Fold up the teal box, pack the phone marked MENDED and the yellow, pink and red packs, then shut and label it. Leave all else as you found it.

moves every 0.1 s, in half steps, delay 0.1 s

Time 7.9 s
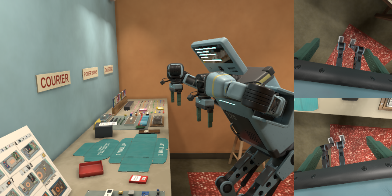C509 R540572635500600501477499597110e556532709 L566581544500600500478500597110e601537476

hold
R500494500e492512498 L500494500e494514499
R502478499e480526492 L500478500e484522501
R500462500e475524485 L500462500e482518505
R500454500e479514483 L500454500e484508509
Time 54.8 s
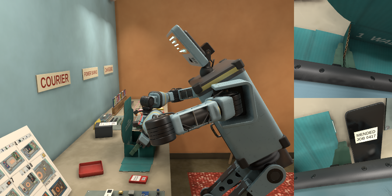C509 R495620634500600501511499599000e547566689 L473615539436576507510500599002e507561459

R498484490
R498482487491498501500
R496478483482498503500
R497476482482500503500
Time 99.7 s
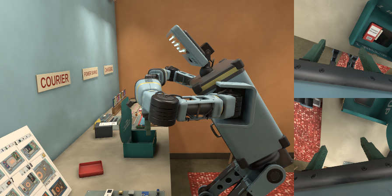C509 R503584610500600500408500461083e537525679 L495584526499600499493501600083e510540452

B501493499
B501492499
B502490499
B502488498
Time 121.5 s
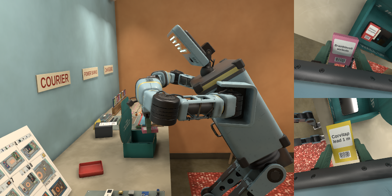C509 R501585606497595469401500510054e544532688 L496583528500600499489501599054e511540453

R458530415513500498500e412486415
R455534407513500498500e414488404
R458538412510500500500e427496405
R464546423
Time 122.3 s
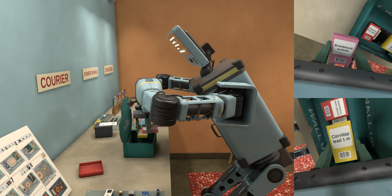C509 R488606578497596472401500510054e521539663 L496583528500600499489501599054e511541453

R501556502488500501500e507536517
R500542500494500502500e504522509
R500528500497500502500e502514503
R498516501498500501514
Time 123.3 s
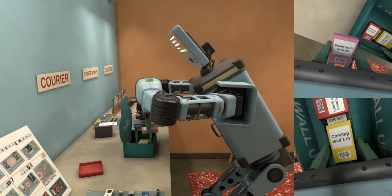C509 R488617579496594466401500510068e522546665 L496583528500600500489500599054e511540453

R500466500516500499500 L489512530500508500500
R502438499527500496500 L482524551500512500500
R503418505534500496500e483424451 L474532571500516500500
R508406519534500496500e494416460 L469540585500518500500
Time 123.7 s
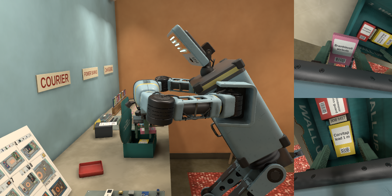C509 R488605579498599483401500510068e519535658 L492587538500600499498501600054e506542463

R512404538531500496500 L470548587501518502500
R518410561520500498500 L475558573501516502500
R522420577510500498500 L482568551501512502500
R524428588 L489572527500508500500
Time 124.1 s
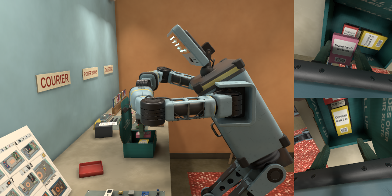C509 R492586591500600499401500510068e524523661 L487599553500600500509500600054e501549477

R526430589e559470574 L497572509e498532508
R525436585 L500560500
R522444574 L499544498
R516458555 L497528499
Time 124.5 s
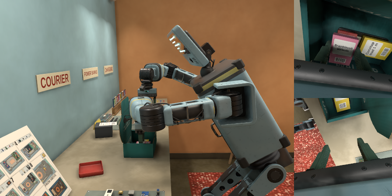C509 R497572609500600499401500510068e536518676 L486612555500600500511500599054e501555479

R510474535 L500518500501500502514
R503488515
R501496504 L500502500500500500500
hold
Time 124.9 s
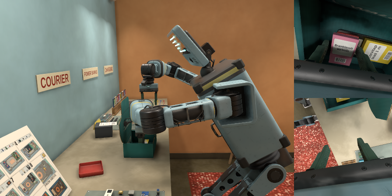C509 R498568614500600500401500510068e539518679 L486615555500600500511500599068e501556479

L500500500
hold
hold
R492490496 L500484500
R479480490500500500497 L500466500
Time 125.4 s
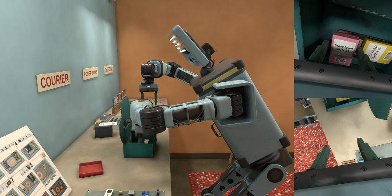C509 R497568614500600500401500511068e539518678 L486614555500600500511500599068e501556479

R454472483e477484467 L499442496
R431472477501500502496e467482452 L502424489
R411478469e456488436 L504418471
R402488461e450496425 L507428447502500499496
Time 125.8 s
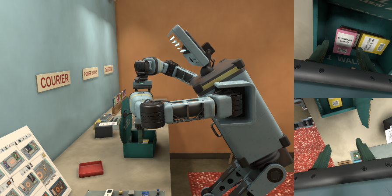C509 R484562609500600500401500510062e532514668 L487599552500600500511500599068e501548476

R412496444 L506448421503500498500
R433500425498500501497 L499464403509500499480
R457508406 L480474402518500497500e552496393
R477512397501500502484 L458478408527500496467
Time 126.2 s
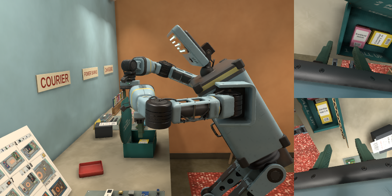C509 R469562594501600499401501510059e522515649 L485590533501600507511493599046e509546456

R488520409e478500423 L435480416537500497500
R494528431501502502475e486504444 L418484428541500496468
R498532462 L408488452537500497500
R501534487498500501481 L409492481528500498500
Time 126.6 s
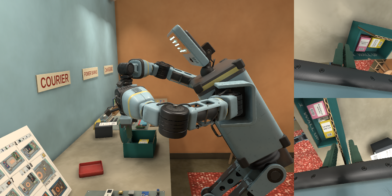C509 R467568578500600501401500511020e518517637 L469586518504594534510466593000e518549443

R502528499 L421494516516500499500
R501518502 L441496545507500500500
R500508500 L469500560
L489500561
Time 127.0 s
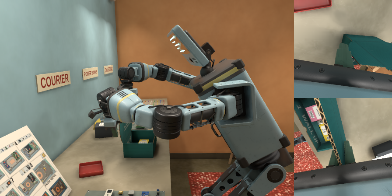C509 R468571578500600500401500511009e517519638 L456585525505591542510458590000e511551453

L499500547
L502500530e490494517
L503500515e498494504
L502500506e500496500
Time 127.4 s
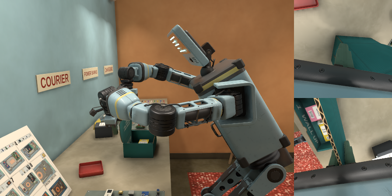C509 R468571578500600500401500511009e517519638 L456585532505591541510458590000e509550457

hold
hold
R500504500500500500491
hold
hold
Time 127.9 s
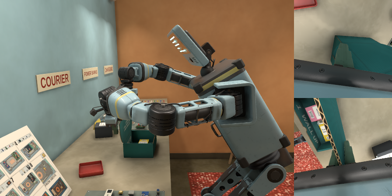C509 R468571578499600500401499511003e517519638 L457585533505591542510458590000e509550457

R500506500
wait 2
L520500491501498509500
L540500484501496519500
L541500486497496524500
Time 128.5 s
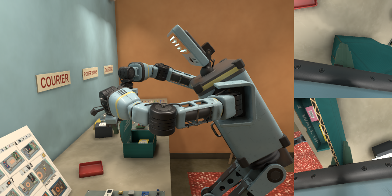C509 R468571578500600500401500510002e517519638 L459585531500591542511458590000e512550451

L528500495494496523500
L522500500493496522500
L523500501494496519500
L522500504491496518500
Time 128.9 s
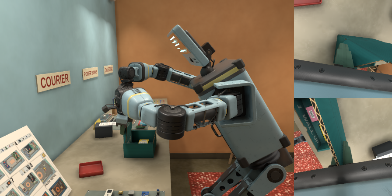C509 R468571578500600500400500510002e517519638 L466585530483591538514464592000e517550445

L519502506489496515500
L518502509489496515500
L520502511486496515500
L521500512485496513500
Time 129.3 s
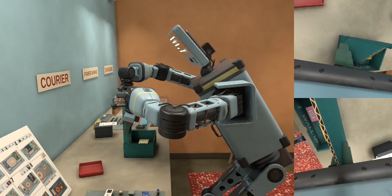C509 R468571578500600500400500510002e517519638 L470585531471591530515473595000e517548445

L519500516484496511500
L517500517482496510500e479482526
L516500520482496510500
L517500535479494512500
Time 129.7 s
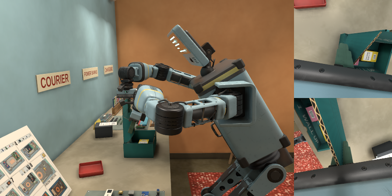C509 R468571578500600500400500510002e517518638 L474585534462591518514486598000e512545451

L518502551476494514500
L511500558485496513500
L500500553495498513500
L487500548500500514500
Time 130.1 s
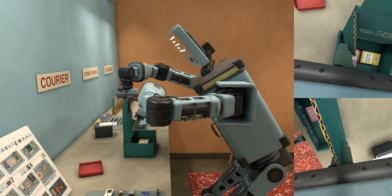C509 R468571578500600500401500510002e517518638 L477585544453588505511500599000e505543465

L478500545502500513500e485498537
L471500539e488494535
L469500529
L478500518501502502500
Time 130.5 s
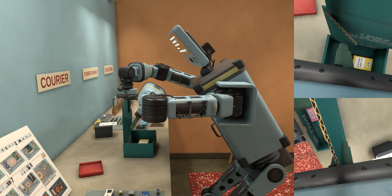C509 R468571578499600500401499510002e517519638 L472585553446584505510501599000e502543473

hold
hold
hold
hold
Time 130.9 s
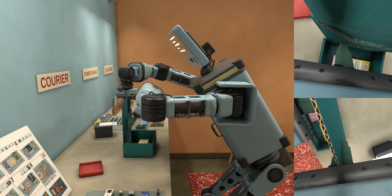C509 R468571578499600500401499511002e517519638 L470585554446584506511500599000e502543474

L506494491
R500506500501500497510 L515484483499502498510
R500504500501500497507 L525468476495510496506
R501500502500500500522 L534458472491520494509
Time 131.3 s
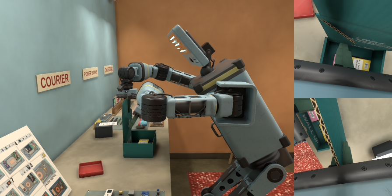C509 R468571578500600500401500510012e517519637 L473583552446584506512501599006e503541470

R502494506 L537450469489530491500
R503488518500502500525 L538446471485540489506
R504482541 L537444477481548486500
R506480564 L534446479477552484508e517460479
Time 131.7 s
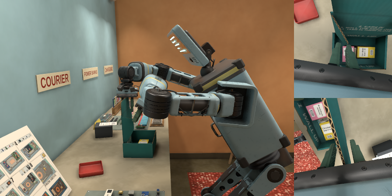C509 R468570581500600500401500511039e518518641 L480572545454588510537508593014e506534463

R507480583499506498500 L527450476476554483500
R507484590496514498493 L519456472477556484511
R502496584494526495500e527500564 L507468461479556483500
R499506572490536492486 L494476453479556483512
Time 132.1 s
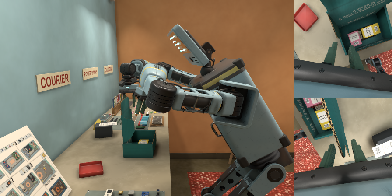C509 R469566598501600498402501518032e523517656 L486562540469595510572516568033e510529459

R493514556488548489500 L479484449477556484500
R490520548486556487492 L466490451477556484509
R489524547485560489500 L450500467481556484500e498488508
R489524547485560489493 L438504487486556483505e491480526
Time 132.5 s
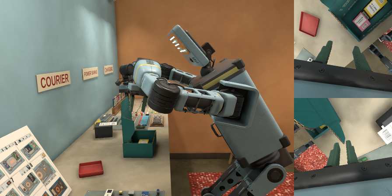C509 R468569610506599487415512552015e527522665 L480559529485599504594513531054e510529457

R489522547485560489500 L433506515489550484500e476490553
R488522542485560489494 L432510540493542486500e468490576
R491528533484560487500 L449514567495532489500e468492588
R494530519484560487500 L472512585498522494497e472490593
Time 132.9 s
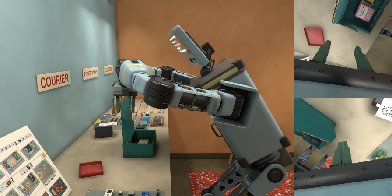C509 R465574620506596474448525582000e530526672 L466560534498600501600502496059e505526472

R498536501486560487500 L493514595
R499534484485558489500 L505514594498502501483
R499536467486550490500e508508512 L509522576
R498530458489542491500e501504502 L506528554501500502476
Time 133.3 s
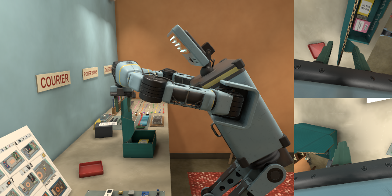C509 R465582619500592462489538592000e533530677 L465564554500600499599500489039e501526489

R497520451493530493500 L502532528
R496512449495520496500 L501532509500500500485
R496504459 L501524502
R498502472 L500516500
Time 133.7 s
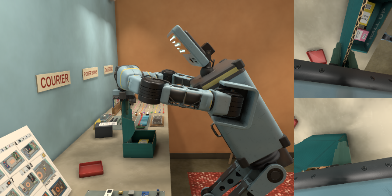C509 R464586609496591458510542590000e531530674 L466570559500600499599500489010e500530491

R498500487500500500500 L500508500
hold
hold
hold
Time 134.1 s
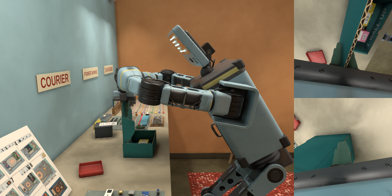C509 R464586606496591458510542590000e530530673 L466570559500600500599500489010e500530491

hold
L499508498500500500490
hold
hold
hold
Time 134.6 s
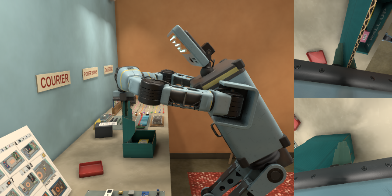C509 R464586606496591458510542590000e530530673 L466570559499600500599501489002e500530491

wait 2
R522502504502502510500
R542502508505506518500
R542500505508506521500e540476536 L502510499
R529498497509504520500
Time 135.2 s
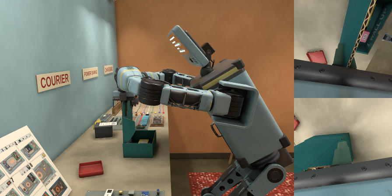C509 R470586607486591460508541591000e536527680 L466570559499600500599501489002e500530490

R523500494511504519500
R521502495513504518500
R520502494513504515500
R520502491514504513500
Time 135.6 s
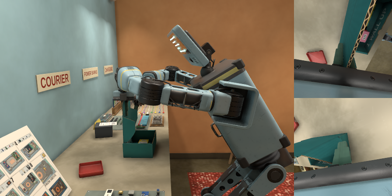C509 R475586606472591468505534594000e540523681 L466570559499600500599501489002e500530491

R519502489515504511500
R516502489517504510500
R514502485518504509500
R514502481519506506500
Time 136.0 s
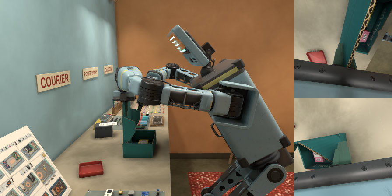C509 R479586604463591480506524597000e538518678 L466570559499600500599501489002e500530491

R512500479519506506500
R511500478519504506500
R510500462525504507500e467462431
R508502445527506508500e457460406
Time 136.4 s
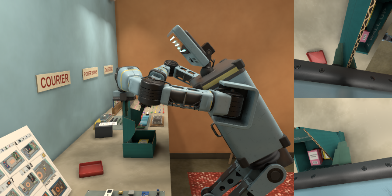C509 R481586599458590494509510599000e533512667 L466570559499600500599501489002e500530490

R499500442518504512500e463474416
R489500449506502513500e474490438
R478500457502500513500e480496453
R468500461502500513500
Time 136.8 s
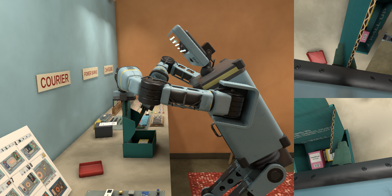C509 R481586588450587506511500599000e526508652 L466570559499600500599501489002e500530491

R462500470
R461500479
R475500488
R489500495
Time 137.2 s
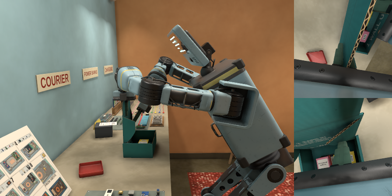C509 R473586582446584506511500599000e523510647 L466570559499600500599501489002e500530491

hold
hold
R510500508
R525502519
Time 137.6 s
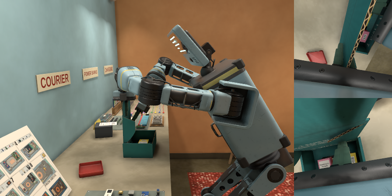C509 R473586582446584506511500599000e524510647 L466570559499600500599501489002e500530491

R545502537499500498500e522488538
R558500552497500492500e530498564 L499508498499498498510
R556494571493498483500 L500504500499498498506
R546492587488498472500 L500494507499500498509
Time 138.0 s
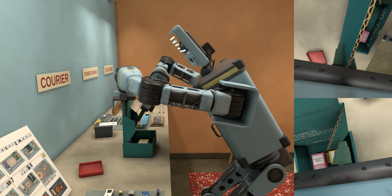C509 R484586590449586504511501599000e530509661 L466570559499600500599501489011e500530491

R527486603484496460500 L502474523
R512482609481494452500 L503456537e506468540
R494482604481494452500 L505446550
R477484589483492458500 L506444554
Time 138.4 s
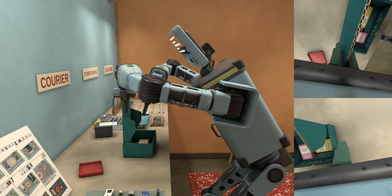C509 R488582613477597493509510599000e543516682 L466564565500600500599500489012e501525499

R448490565488486469500e488524501 L504458544
R424492541494482480500e463512472 L502470528
R410496518498482494500e448512456 L501486512
R410498504501484502500e449510450
